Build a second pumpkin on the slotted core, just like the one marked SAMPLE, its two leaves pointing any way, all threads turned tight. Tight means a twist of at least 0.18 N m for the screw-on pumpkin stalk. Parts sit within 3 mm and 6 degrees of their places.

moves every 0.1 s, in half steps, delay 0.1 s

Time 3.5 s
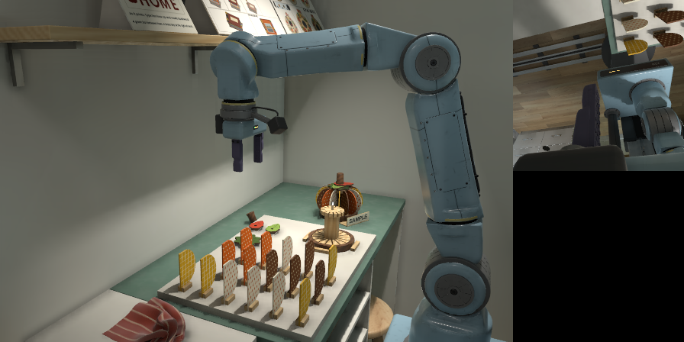C515 R493555455499600499545501589072e575506451

hold
B500496500
B500487500
B500474500
B500461500
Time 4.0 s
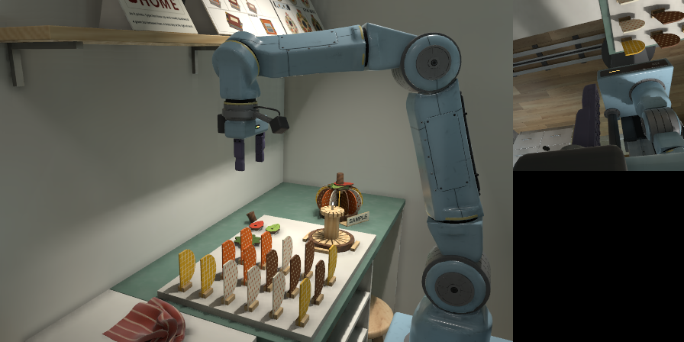C515 R495555459500600500545501589072e577506456

B500451500
B500443501
B500440501
B500440500
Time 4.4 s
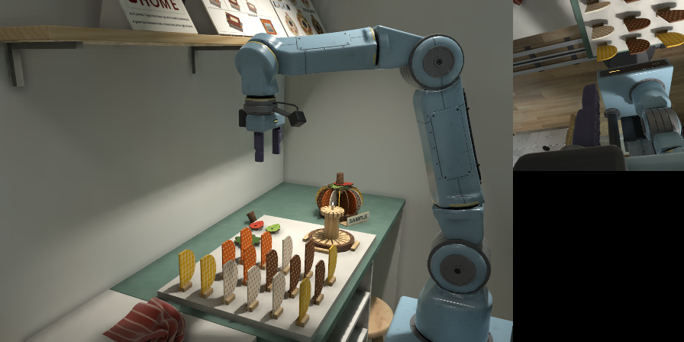C515 R506555480499600499545501589072e588506476

B500442500
B500448500
B500456500
B500466500
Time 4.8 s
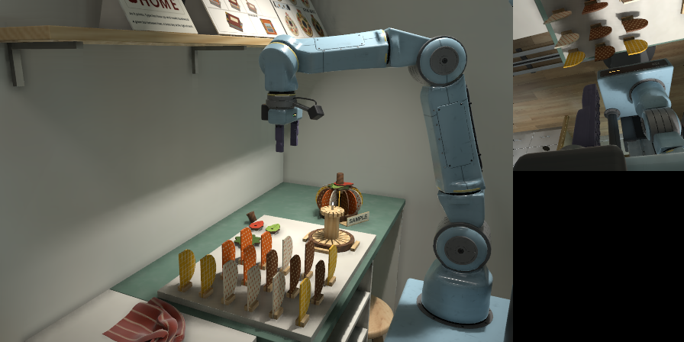C515 R517555501499600499545501589072e598506497

B500479500
hold
hold
hold
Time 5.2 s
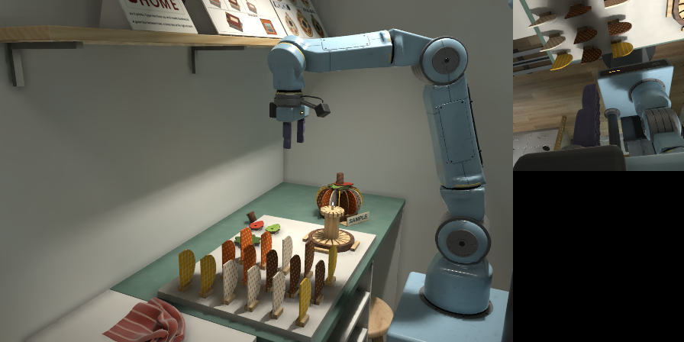C515 R519555506499600499545501589072e601506502

hold
hold
hold
R500500500500488500460
R503502500500472500460
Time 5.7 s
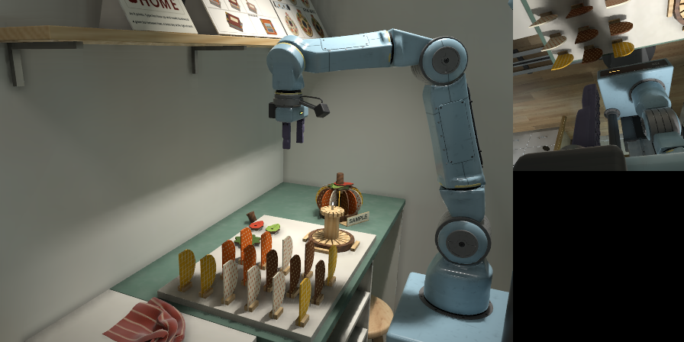C515 R519555506499600499544501590072e601506502

R511508500500446500460
R525516500500422500460
R545534499500410500464
R562548502500408500500
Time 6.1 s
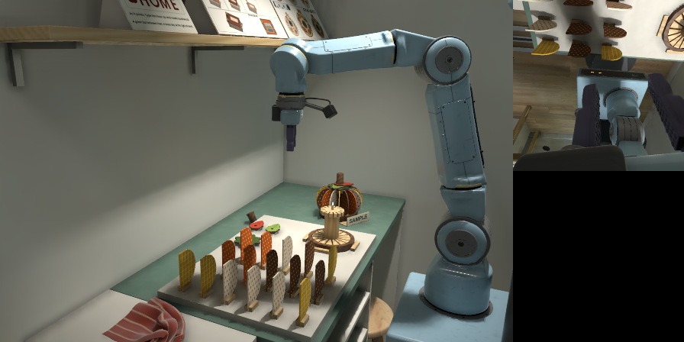C515 R523558506500600499500501600028e606505500

R576564501500404500500
R588580501499402501500
R589594500499408499500
R578602500500422500500
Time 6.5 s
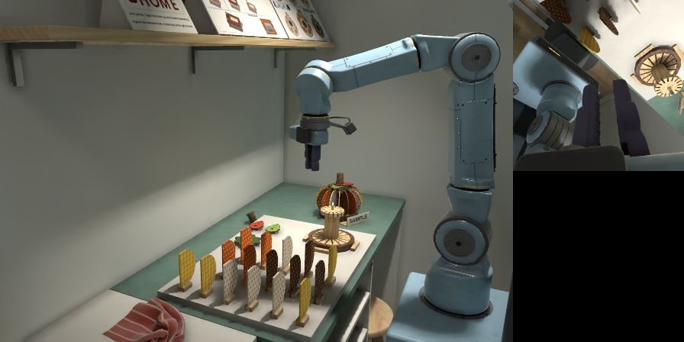C515 R540574506500600499433501575013e619503493

R555606500500442500500
R533610501500466500500
R514608500500486500500
R506596500
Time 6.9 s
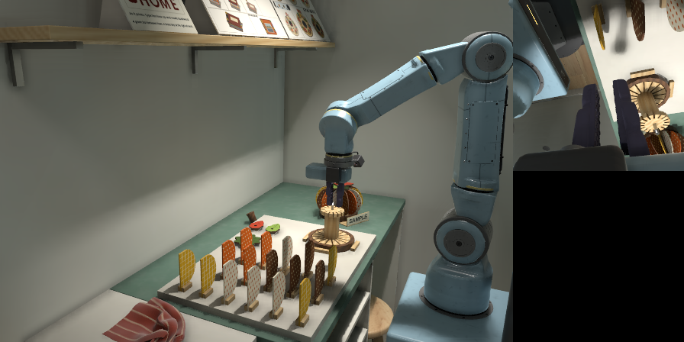C515 R550598506501600499411501546013e617503495

R501578499
R500554500
R500532500
R500512500
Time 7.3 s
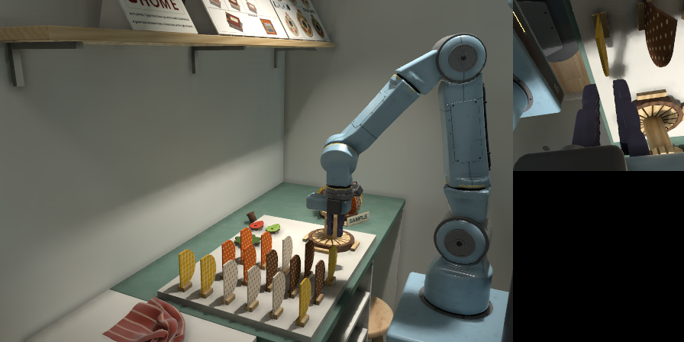C515 R551613506501600499411501545013e608505500

hold
hold
R499508501
R497520503
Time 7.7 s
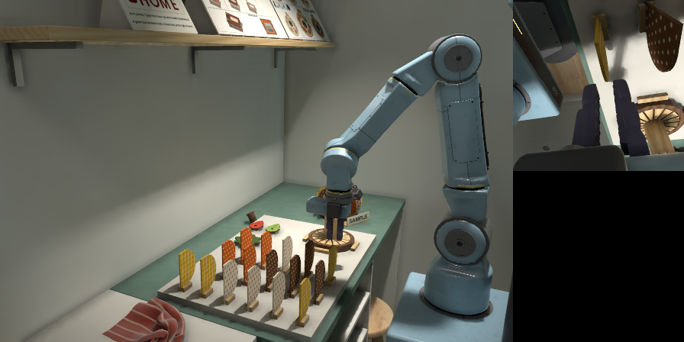C515 R551614506500600499411501545013e607505500

R499534501501500501500
R500540500
R496530501
R494516503500500500487
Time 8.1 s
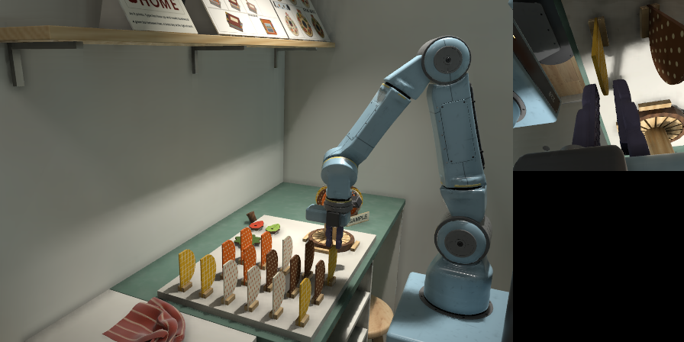C515 R550621507500600500411500545013e601506504

R496508501
hold
hold
hold
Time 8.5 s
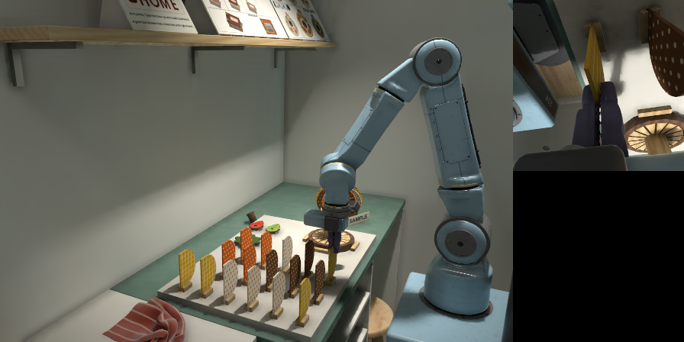C515 R549622507500600500411500545002e599507504

hold
R501498501
R501484504
R504466510500502500500
R512436525500510500500
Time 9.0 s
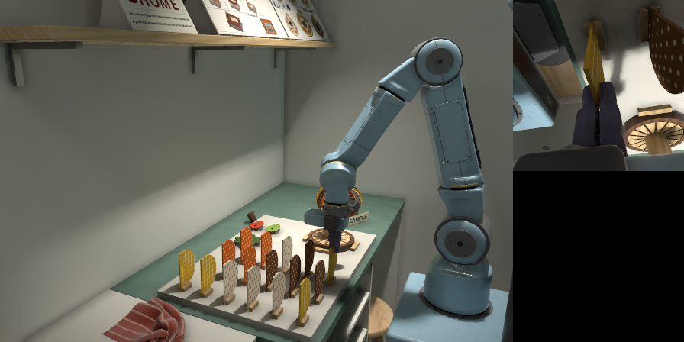C515 R550620508500600500411500546002e603506503

R521410548500520500500
R535396576500528500500
R546400597500534500500
R552424611499540499500
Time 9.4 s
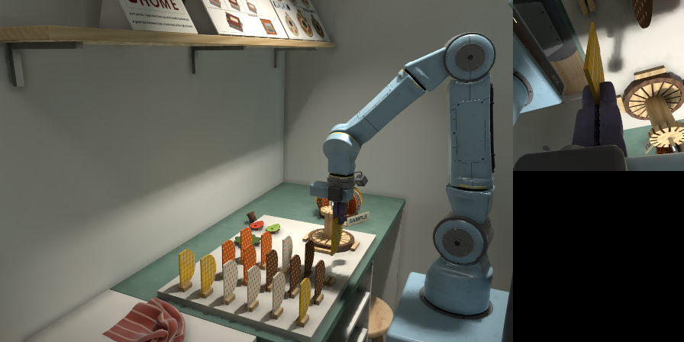C515 R555601520499600500420499560002e620503495

R555452619499542499500
R556478623500542497500
R557494622501542499500
R554502616500540500500
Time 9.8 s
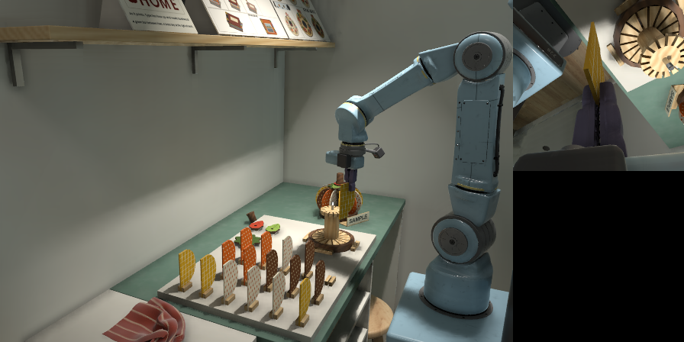C515 R567591546499600499442500581002e620503498

R552502608500538500500
R540502586501532499500
R528504560501524499500
R516514535501514499500
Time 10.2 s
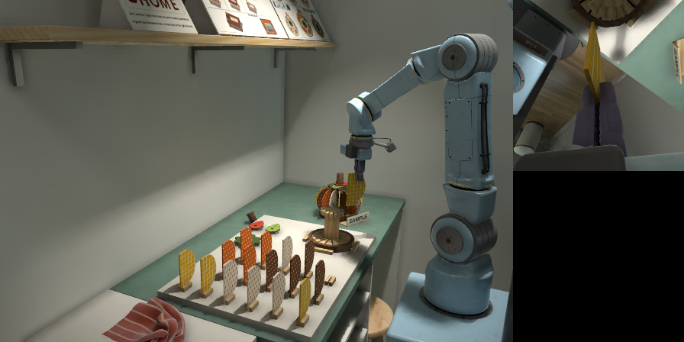C515 R576591567499600499465500594002e616504506

R506528517
R500552503
R496572499
R491582497
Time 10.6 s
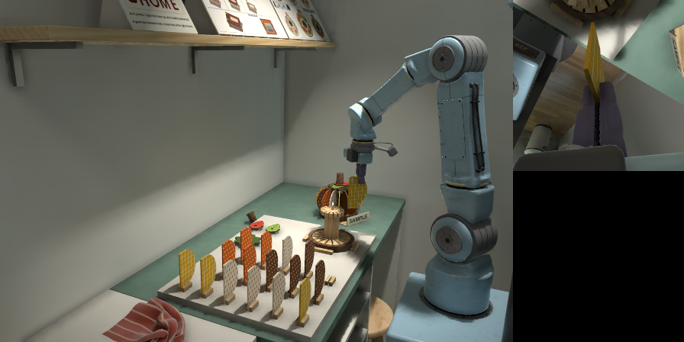C515 R577600570499600499469500595002e612505512

R491580497
R494560497
R497538497
R499516499
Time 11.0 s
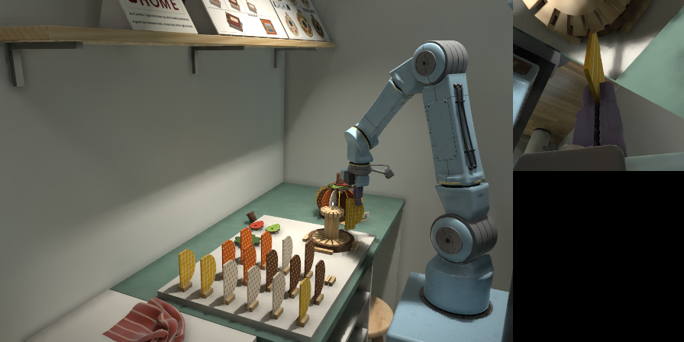C515 R576615569499600499469500595002e607508520

hold
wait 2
R499500501
R494500503
R494500503
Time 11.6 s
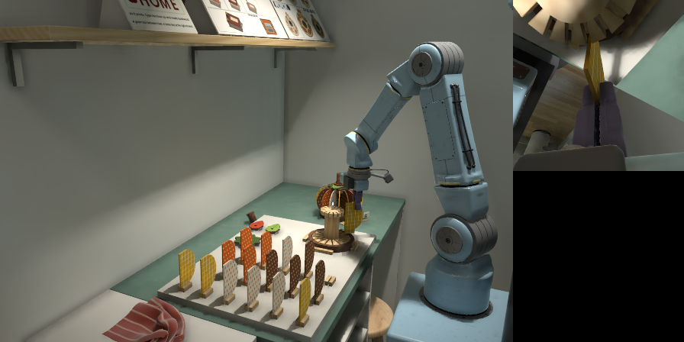C515 R575616570499600500469500595002e606508520

hold
R497500500
R494500500
R493500499
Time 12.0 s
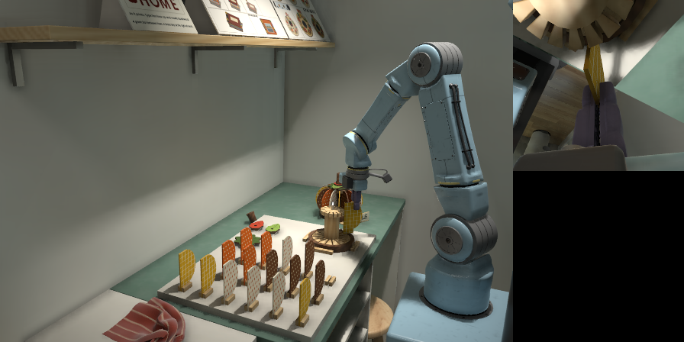C515 R575616570499600500469500595002e606508520

R491500497
R491502497
R491502497
R491500497
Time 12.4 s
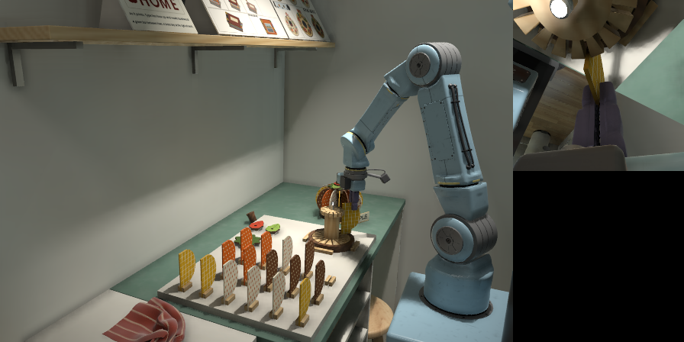C515 R573617569499600500469500595002e605508521

R491500497
R491502497
R494504497
R496506499
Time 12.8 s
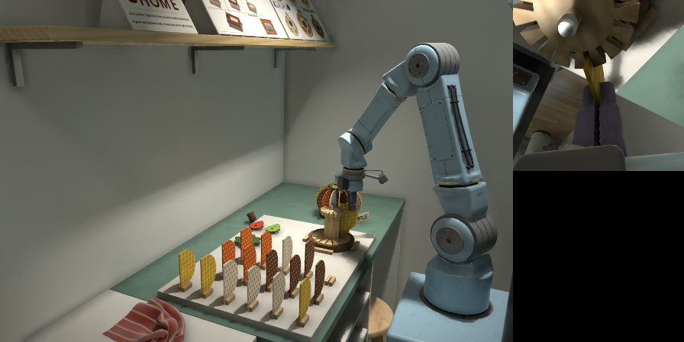C515 R571617569499600500469500595002e604508521

R499508499
R500510500
R500510500
R500510500
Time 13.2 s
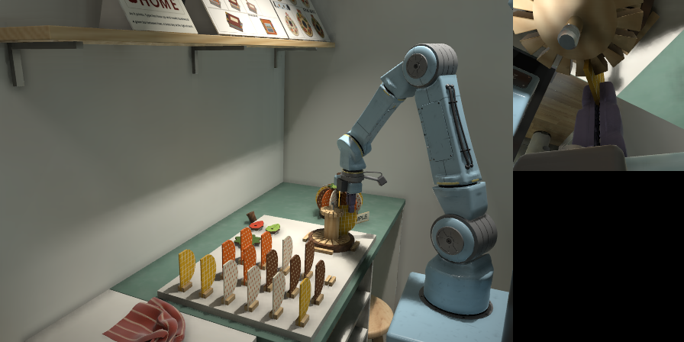C515 R571619569499600499469500595002e603509522

R500510500
R501508501500500500510
R501504501500500500503
R500500500
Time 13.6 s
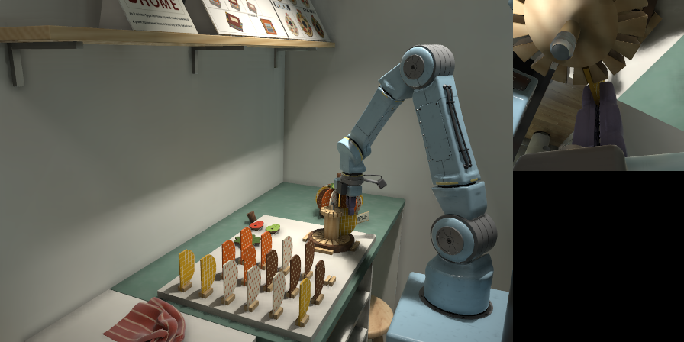C515 R571620569499600499469500595010e602509523

hold
hold
R500500500
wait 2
R501500499
R501496496
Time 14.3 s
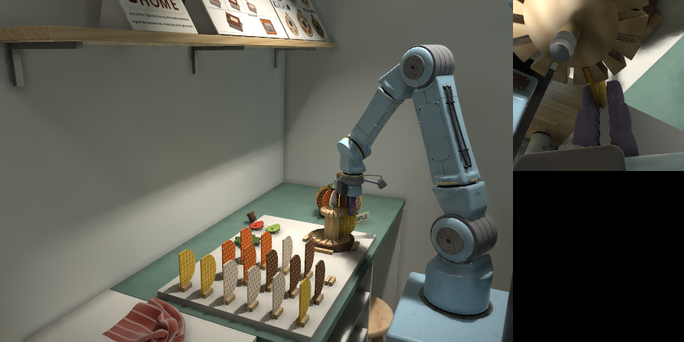C515 R571620568499600500469500595008e603509523

R500484497
R499468499
R494444494500498500500
R486428486500494500500
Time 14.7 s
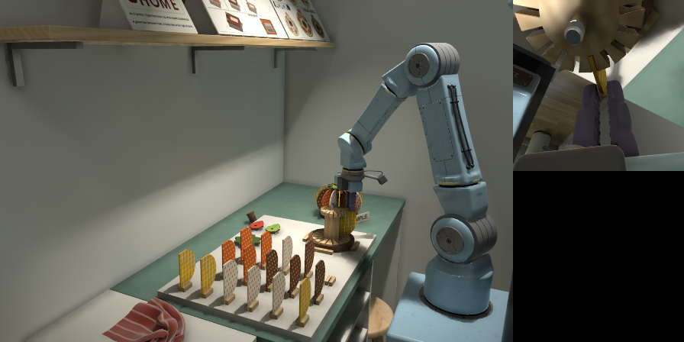C515 R570613568499600500468500595008e606507518

R468438469500484500500
R448460453500474500505
R428484433499466499500
R412496418499462499500
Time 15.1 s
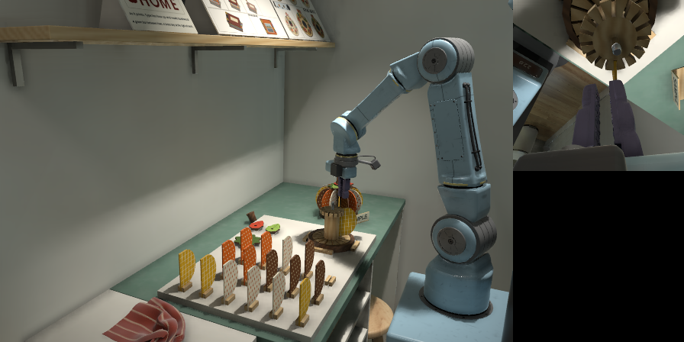C515 R560604557499600500452500588013e608506511

R402500408500458500500
R402502406500456500500
R402506406500456500500
R404514410500458500500
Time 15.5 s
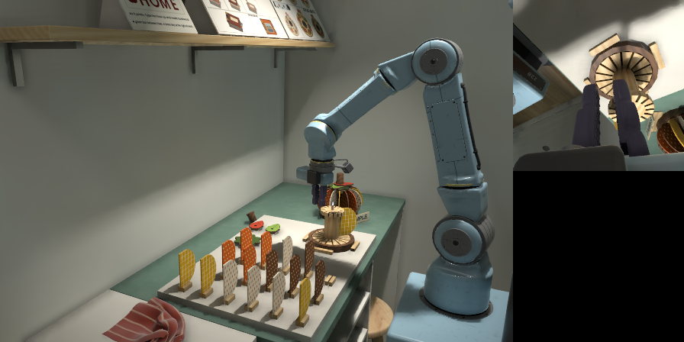C515 R539604537500600500426500568013e601507509

R414530420500462500500
R431546436500468500500
R454546456500478500500
R473532474500486500500
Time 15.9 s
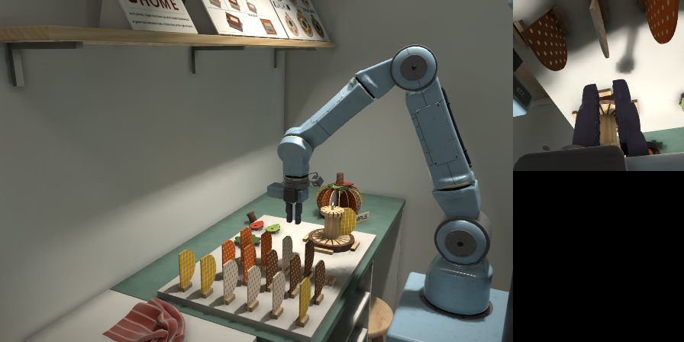C515 R524612522501600500412501548013e587511511

R488516489
hold
hold
R500500500
hold
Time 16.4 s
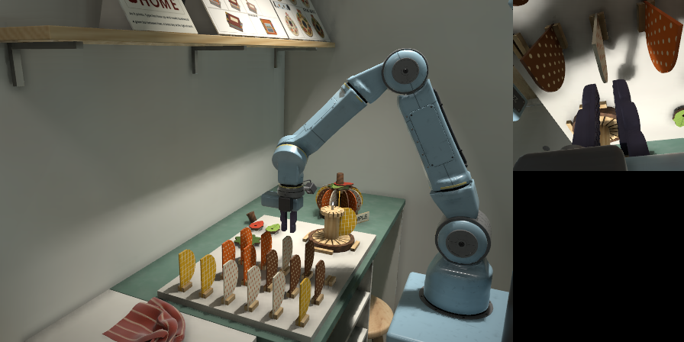C515 R523614521501600500411501545013e585512512

R500508500
R500518500499500501500
R500530500
R499536501
R497528503
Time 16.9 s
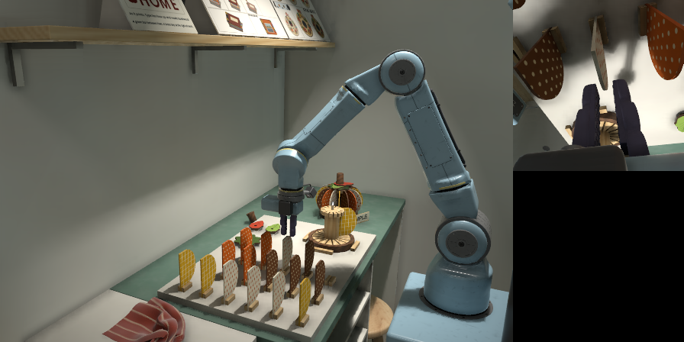C515 R523619521500600499411500546013e582514513

R496516501500500500487
R496506501
hold
hold
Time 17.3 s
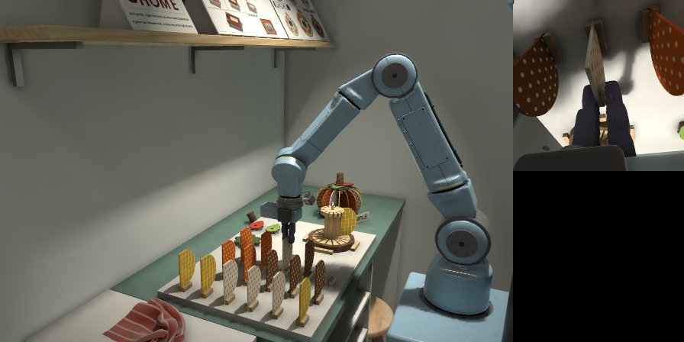C515 R522622521500600499411500546003e580515514

hold
hold
R500498500
R500486500
R501466501
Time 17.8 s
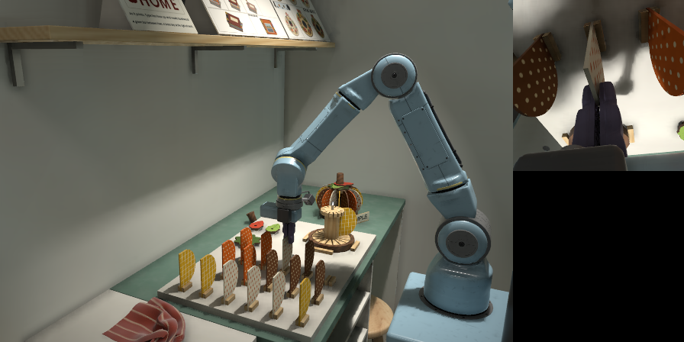C515 R522622521500600499411500546002e581514514

R511434508500506500500
R523408517500514500500
R544394532500528500500
R566396547500542500500
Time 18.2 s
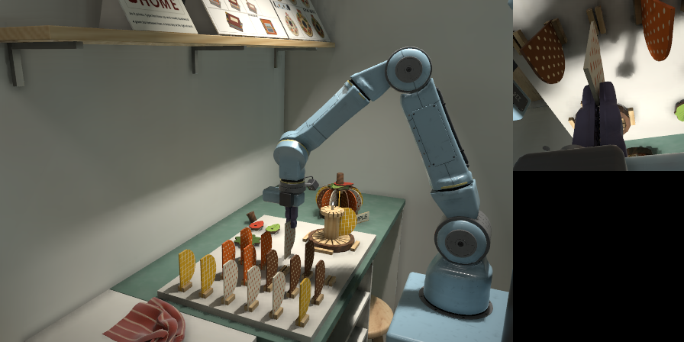C515 R525606524500600500415500552002e594508509

R587416562500554500500
R600446572499560499500
R606474577499562499500
R610492579500562500500
